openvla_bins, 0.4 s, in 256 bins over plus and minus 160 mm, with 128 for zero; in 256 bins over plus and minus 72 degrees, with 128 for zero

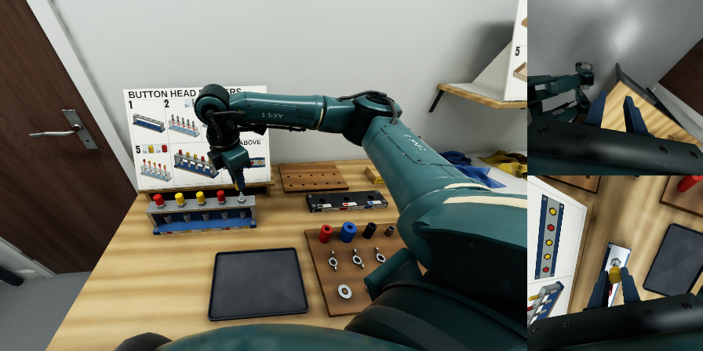R -67 16 504, 13 71 69, 58 51 -64, 19. L -436 193 165, -1 78 63, -50 -55 67, 29. Base. Head -30 39. Camera 491, 0 -78 -63

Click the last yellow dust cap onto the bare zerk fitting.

129 145 143 128 128 128 24 128 128 128 128 128 128 68 128 128 128 128 128
